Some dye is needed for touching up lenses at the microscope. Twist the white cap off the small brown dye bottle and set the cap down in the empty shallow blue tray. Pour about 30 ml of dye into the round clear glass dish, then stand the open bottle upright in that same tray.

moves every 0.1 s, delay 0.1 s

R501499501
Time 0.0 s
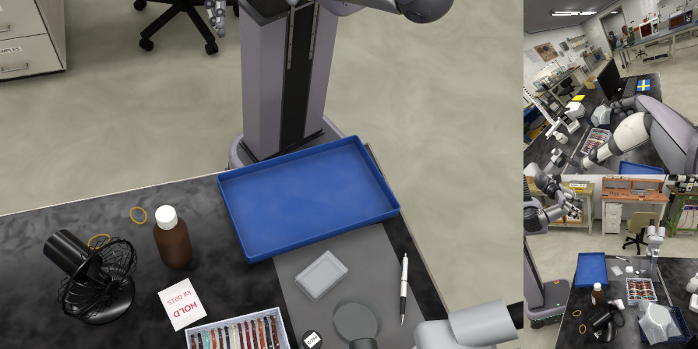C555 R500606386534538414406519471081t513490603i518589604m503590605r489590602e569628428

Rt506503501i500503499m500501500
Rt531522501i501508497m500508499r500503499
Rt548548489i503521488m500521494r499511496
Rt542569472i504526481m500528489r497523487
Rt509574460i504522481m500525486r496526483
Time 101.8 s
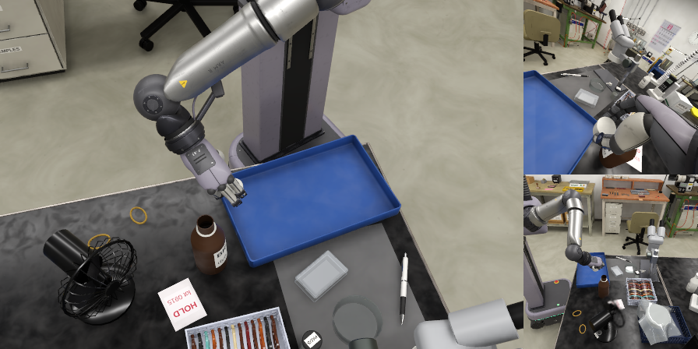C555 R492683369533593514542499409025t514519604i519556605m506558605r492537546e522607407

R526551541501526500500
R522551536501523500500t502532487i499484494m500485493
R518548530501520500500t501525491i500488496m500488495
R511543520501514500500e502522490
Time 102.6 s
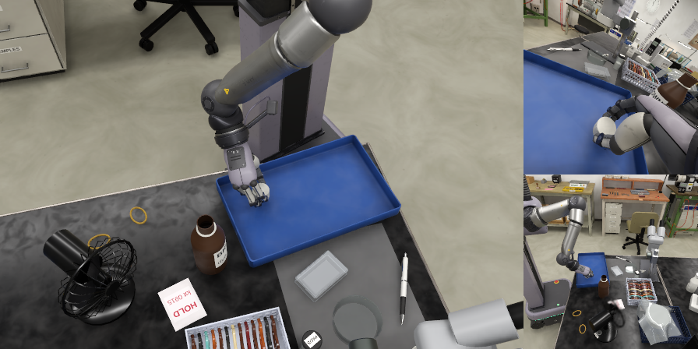C555 R502713386537593501501501400026t513519604i520556605m506558605r492537546e530615405

R501508501
R501503501
hold
hold
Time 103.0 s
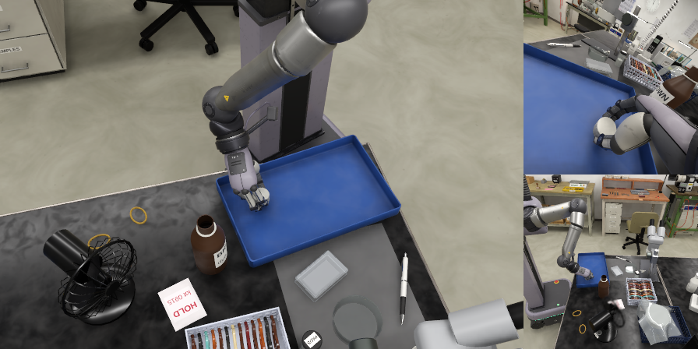C555 R503716386536593501501501400026t512519605i520556605m506558605r492537546e529618404

Rt502520494i498491497m500491496
Rt501507499i499497499m500497499
Rt500499500i500501500m500501500
Rt500498500i500502500m500502500
Rt500497500i500503500m500503500
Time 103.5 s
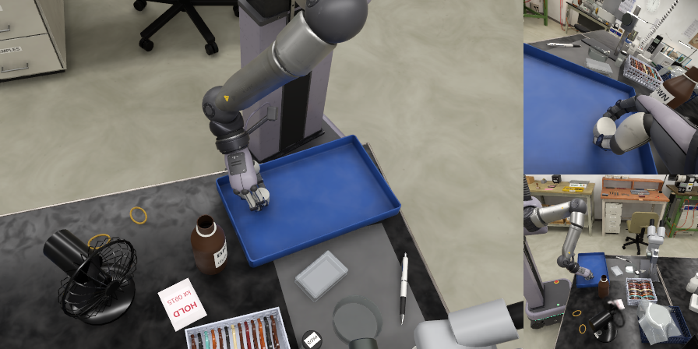C555 R503716386536593501501501400028t512518605i520557605m506559605r492537546e529618404

Rt500496500i500504500m500504500
Rt500490499i500512500m500511500r500499504
Rt500484499i500519500m500518500
Rt500479499i500524500m499523500r500497506
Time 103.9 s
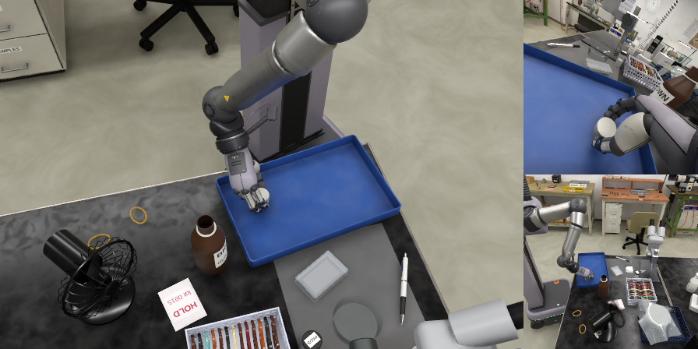C555 R503716386536593501501501400039t512512605i520563605m506565605r492537547e529618404

Rt500482499i500519499m499518500r500498505
Rr500499504
hold
hold
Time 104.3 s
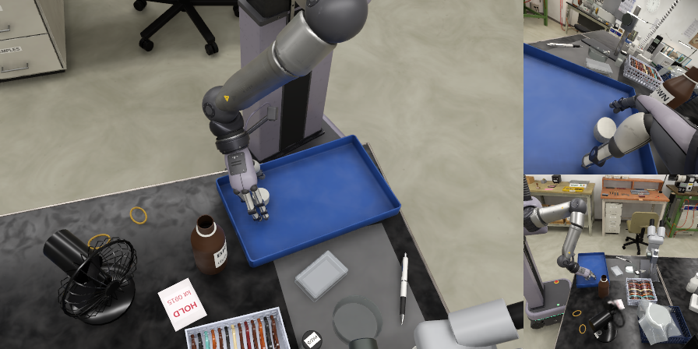C555 R503716386536593501501500400081t512490603i520589605m505589606r492534554e529618404

Rr500500501
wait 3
R500495500
R500490500499501500500
R497481500499502499500
R492475500498505497500
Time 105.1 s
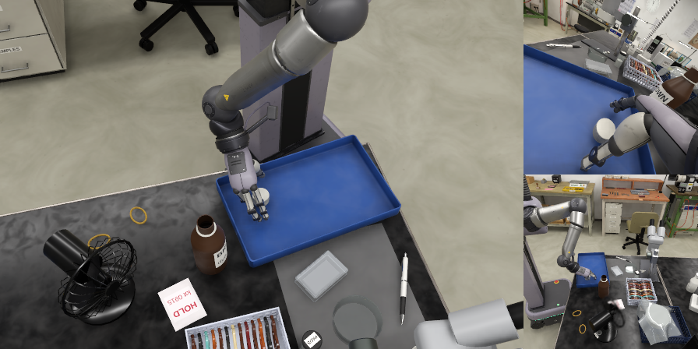C555 R502715386537593501501500400081t512489603i520589604m505589606r492534555e529617404

R483470499497511494500
R473468498495517490500
R461470497493523486500
R454473495491528483500
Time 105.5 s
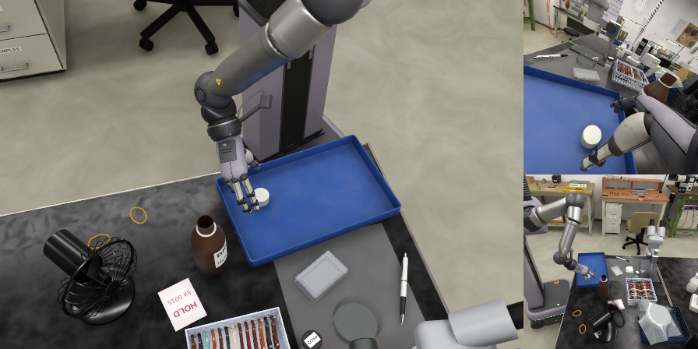C555 R498705385542591494490497401081t512489603i520589604m505589606r492534555e526611406

R451478492490532481500
R454482487489533480500e456494503
R461487481489534480500
R468492475489533481500
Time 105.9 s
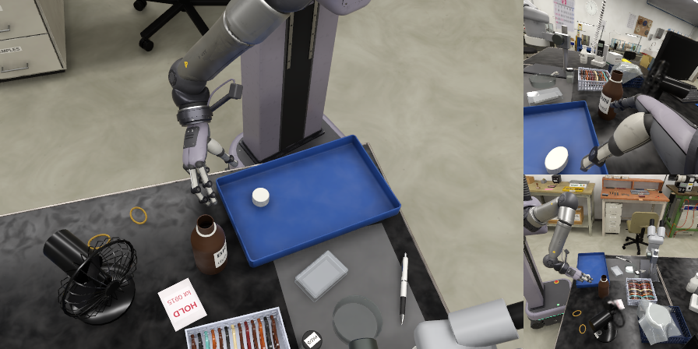C555 R482697381553578467456493411081t512489603i520589604m505589606r492534555e510607407

R477497471490531482500
R484501470491527484500
R490502475493520488500
R494502482496514492500
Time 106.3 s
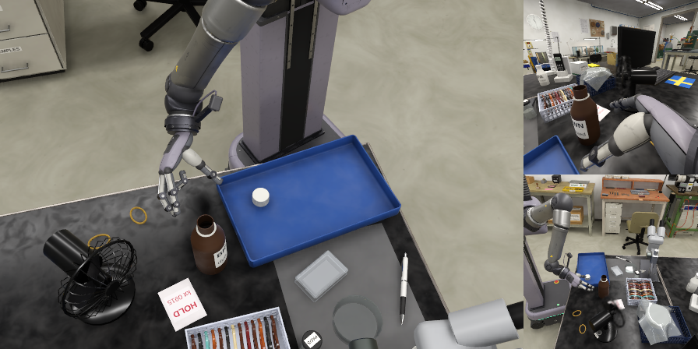C555 R473695371551561439425497434081t512489603i520589604m505590606r492534555e500606409

R497500491498508496500
hold
hold
hold
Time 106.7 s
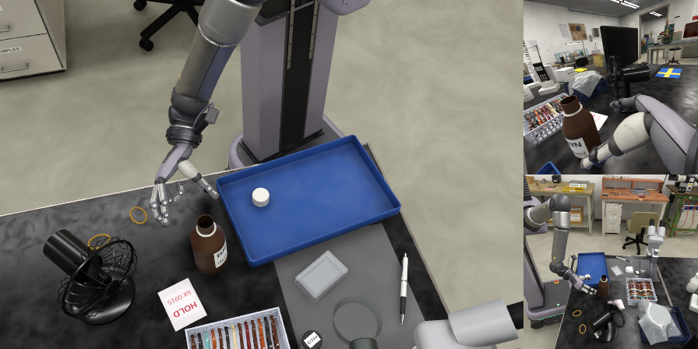C555 R471695366547554431417501444081t512489603i520589604m505590606r492534555e498606409

hold
Rr500499501
Ri499500500r500498512
Ri498500500m499500500r499506532
Rm498500500r498538544
Rr498552534
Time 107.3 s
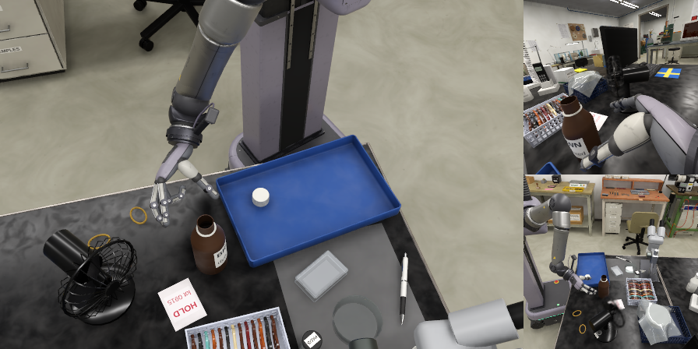C555 R471695366547554431417500444081t512489603i519589604m505590606r492532570e498606409

Rr499544514
Rr500525500
Rr500511498
R501500500t500504501i500496501m500496500r500500498
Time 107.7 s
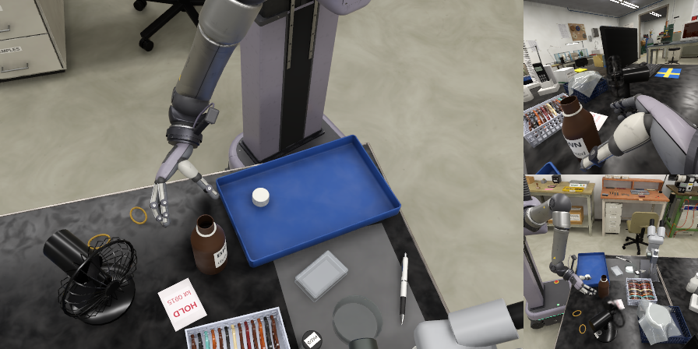C555 R471695366547554431417500444081t512489603i518589604m503589606r489584604e498606409

R503502498t500505501i500495501m500495499r500497499
R505504494t500505501i500495501m500496500r500496500
R508508489t500504501m500501500
R511511484t500510502i500495501m500499501r500499500
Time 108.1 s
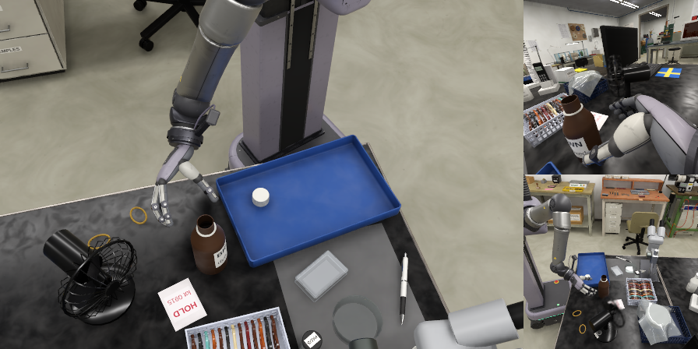C555 R471696365547554431417500444078t512494604i518584605m503585605r490584602e498606409

R514514481t500501500i500499500m500498500
R516515479i500501500
R515515479t500496499
R514514480
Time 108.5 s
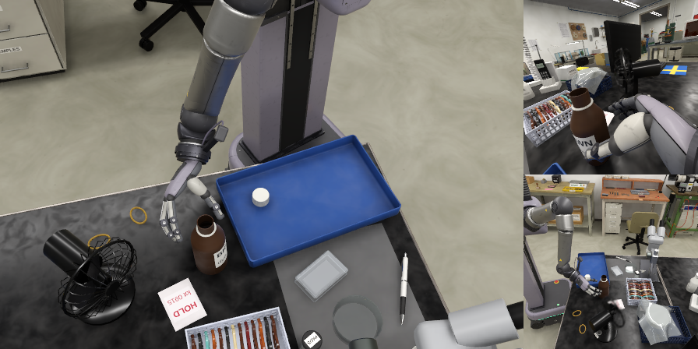C555 R475700359547554431417500444072t512498605i518582606m503584605r490583602e498609407

R511512484
R509508489
R505504494
hold
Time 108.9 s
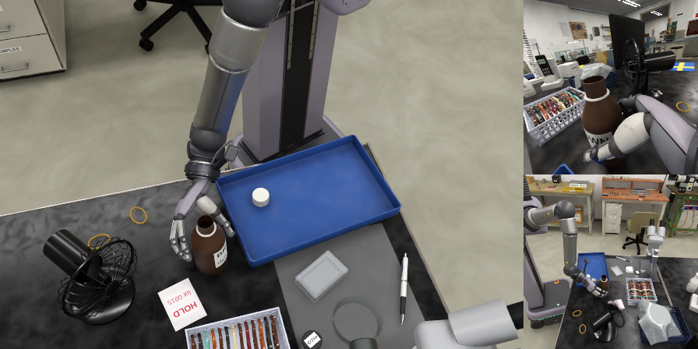C555 R479705353547554431417500444075t512496605i518583606m503583605r490583602e499613405

hold
hold
Rt500504500i500497500m500496500r500496500
Ri500496500m500495500r500495500
Rt500504500m500495500r500495500
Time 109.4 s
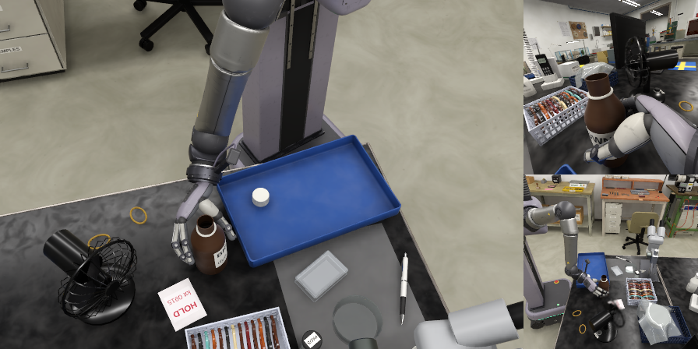C555 R480705352547554431417500444070t512498605i518581606m503581605r490581602e499614405

Rt500504500i500497500m500495500r500495500
Rt500504500i500497500m500495500r500495500
Rt500504500m500495500r500495500
Rt500504500i500497500m500495500r500495500
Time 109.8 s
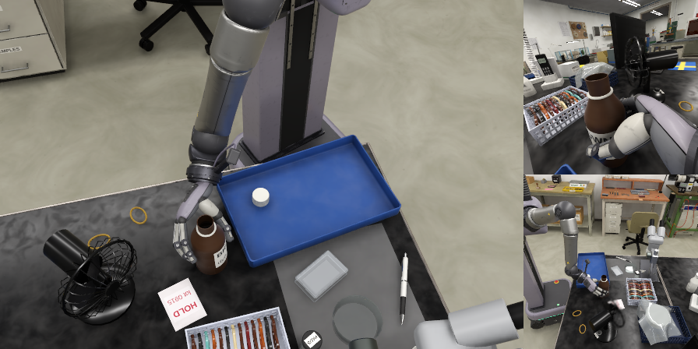C555 R480705352547554431417500444061t513503605i518577606m503576605r490575602e499614405

R501499501t500504500m500501500r500495500
Rt500504500i500497500m500502500r500495500
Rt500499500i500497500r499500500
hold
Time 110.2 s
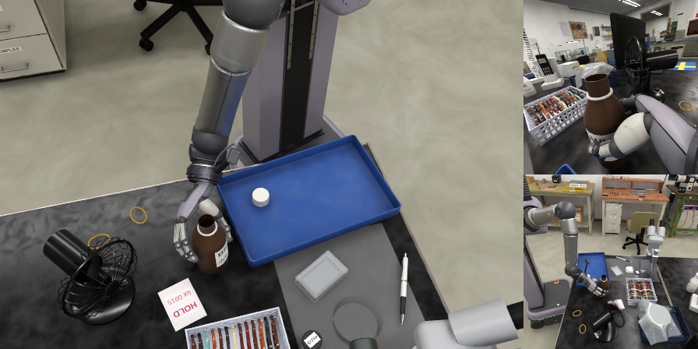C555 R480705352547554431417500444057t513505605i518574606m503575605r490571602e499614405

Ri500497500
Rr501500500
Ri500497500
Ri500497500
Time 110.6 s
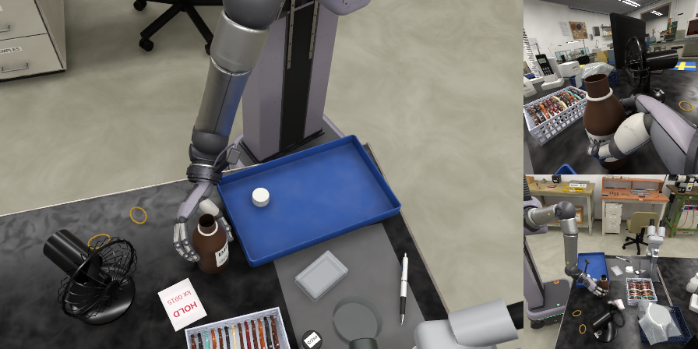C555 R480705352547554431417500444057t513504605i518571606m503576605r489572602e499614405

Ri500497500
Rt500507500m500498500r500499500
Rt501522498i500491499m500494499r500497500
Rt502535494i499483497m500490499r500495500
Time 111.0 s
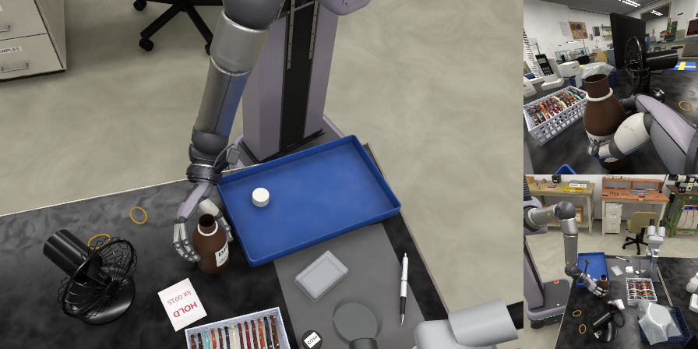C555 R480705352547554431417500444055t512505605i518570606m503575605r490571602e499614405

Rt503536492i499480496m500490499r500494500
Rt503537490i499477495m500487498
Ri500477495r500494499
Rt502537490r500494499
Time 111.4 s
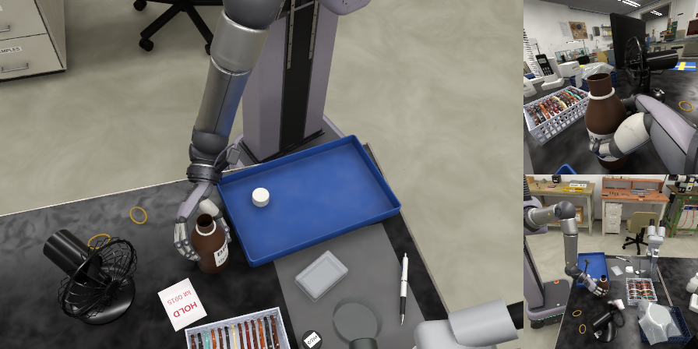C555 R480705352547554431417500444050t514508605i517569605m503572605r489571602e499614405

Ri500477495r501494499
hold
hold
R500496501
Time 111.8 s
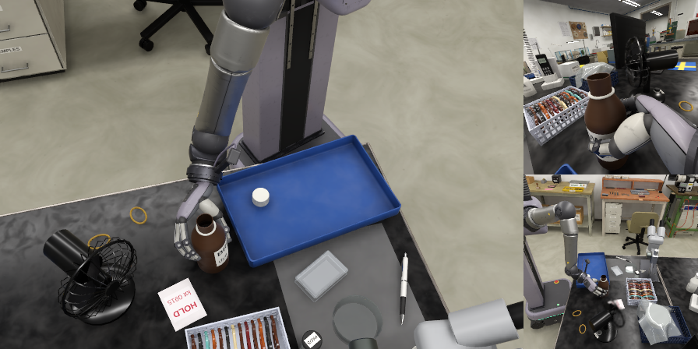C555 R480705352547555431417500444050t514508605i518569605m503572605r490570602e499614405

R500492501
R502485500e508489503
R506480498500499501500t500537490
R514476495501499504500
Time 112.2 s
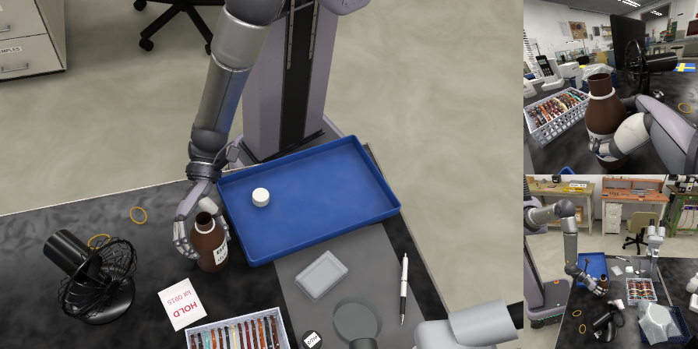C555 R480703352547555431417500444050t514508605i518569605m503572605r490570602e500612406

R521475492502498506500
R530476487504497510500
R537480484505496513500
R543484480507496516500
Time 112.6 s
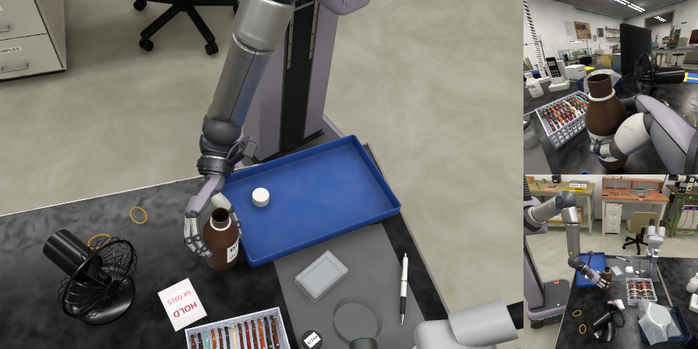C555 R487695349544560434419496442050t512508604i518568605m503572605r490571602e508605408

R547488479509496519500
R547491479511497521500
R546494481512497523500e574511518
R542497482512498523500
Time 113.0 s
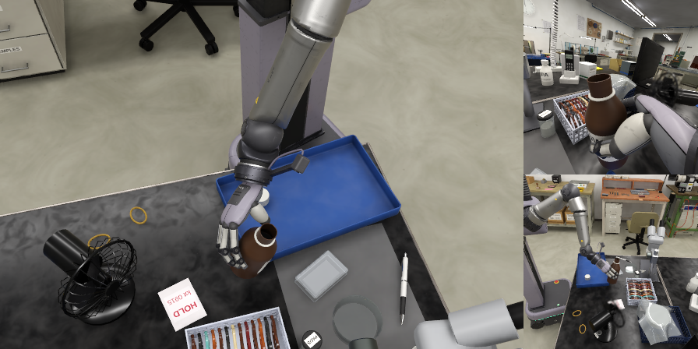C555 R502692342531576443424484437050t512508604i518568605m503572605r490571602e528602412

R539501484512498523500
R534504486511499522500
R530506488511498521500
R525508490510499520500
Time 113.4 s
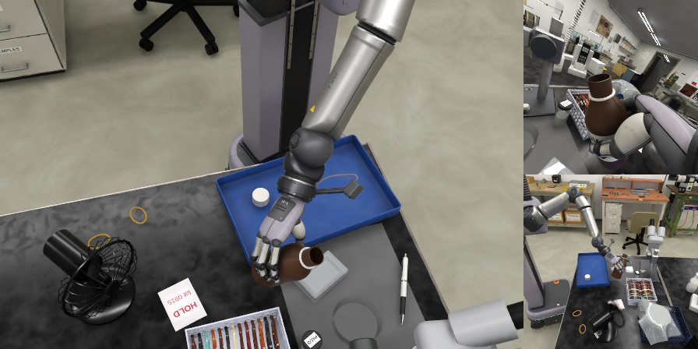C555 R514694336510589455431474433050t512508604i518568605m503572605r490571602e552610419

R522510492510499519500
R518510494508499516500
R515508495507499514500t503538490
R511505497504499510500
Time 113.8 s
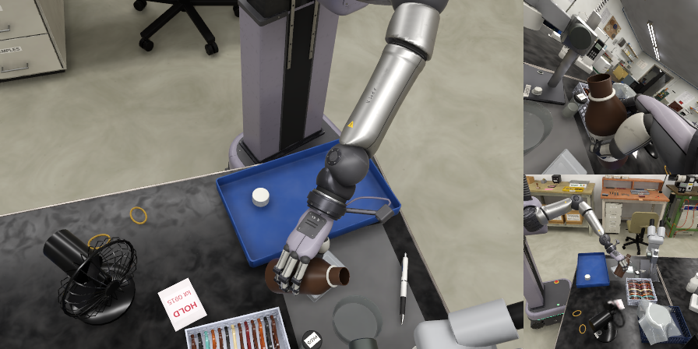C555 R521698334491593465438468429050t512508604i518568605m503572605r490571602e564624424

R508503499503500507500
R504501500
R502499501501500502500
hold
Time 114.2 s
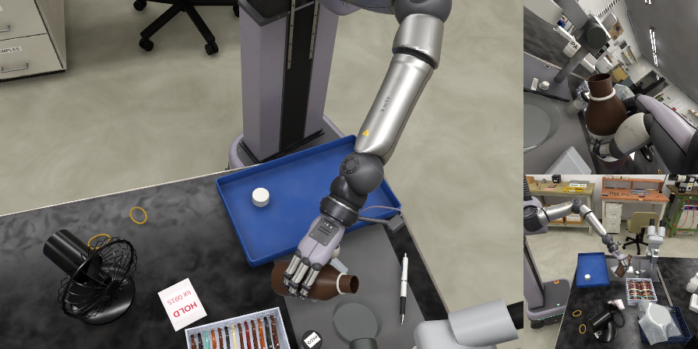C555 R523700333484594469441466427050t513508605i518568605m503572605r490570602e567631426

hold
hold
hold
R499497501
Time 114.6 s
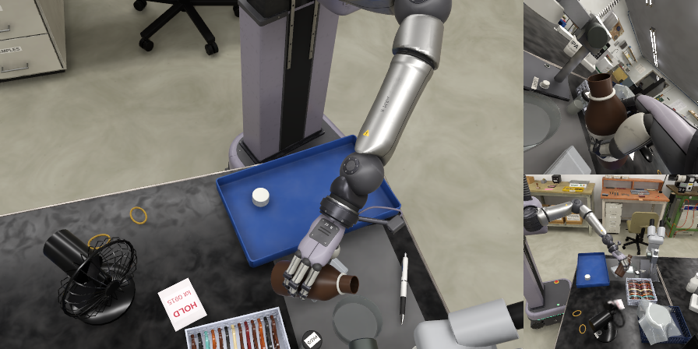C555 R523700333483594469441466427050t513508605i518568605m503572605r490570602e568632426

hold
hold
hold
hold
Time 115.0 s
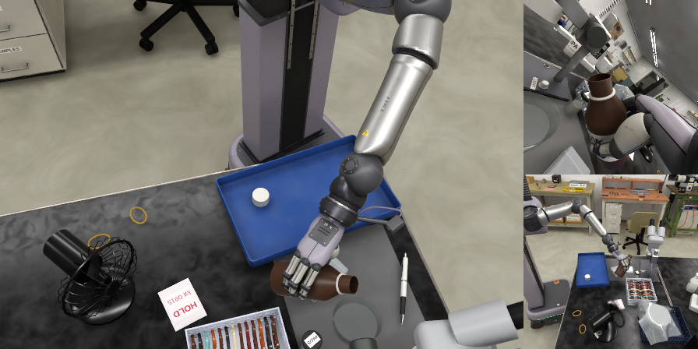C555 R523700333483594469441466427050t513508605i518568605m503572605r490570602e567632426

R503500502502501502500e500500500
R505500502503503505500e501502501
R504501502503503507500e501505500
R502500501503502508500
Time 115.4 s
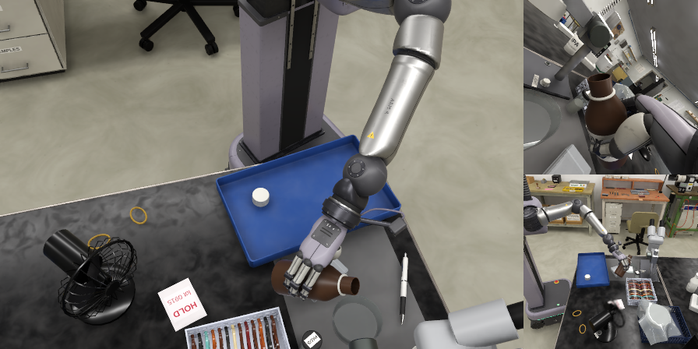C555 R524700333480594472441466427050t513508605i518568605m503572605r490570602e567632426

R500500501504500509500
R499501502504500509500
R499502502505500510500t503540488i499476494m500486497
R499503502505500510500
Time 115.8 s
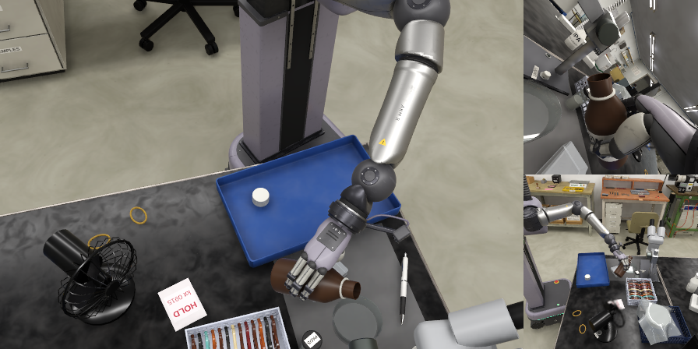C555 R523701333470592476444463426050t513508605i518568605m503572605r490570602e568634426

R500503502505500510500
R500503502504500509500
R500503502504500509500
R500502502504500508500
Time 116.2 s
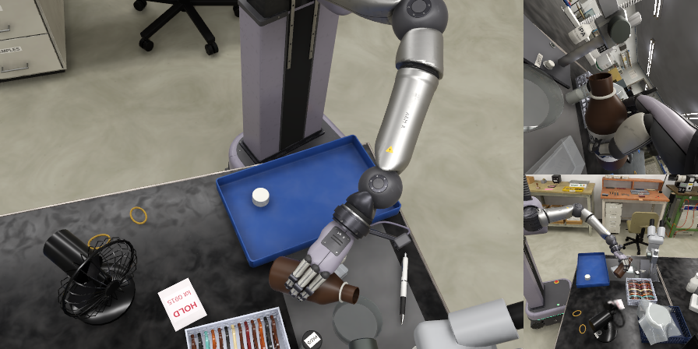C555 R523703333460590481448461424050t514508604i517568605m503571605r490570602e568638426

R500502501503500507500
R500501501502500505500
hold
hold
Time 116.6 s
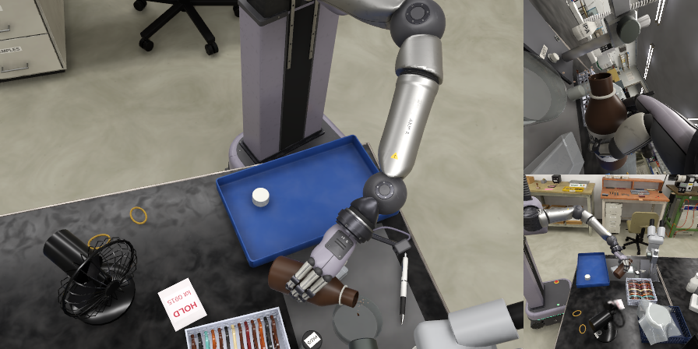C555 R522704334453587484451460423050t514508604i517568605m503571605r490570602e568641425

hold
hold
hold
hold
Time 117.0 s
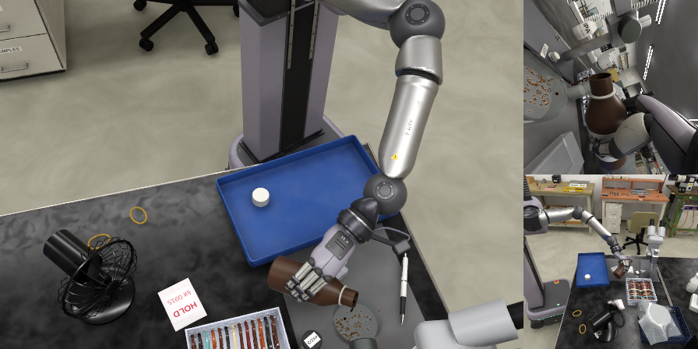C555 R522704334452587485452460422050t514508604i517568605m503571605r490570602e568642425

R501498502501500501500
R501499502501500502500
R501499501502500503500
R500500501
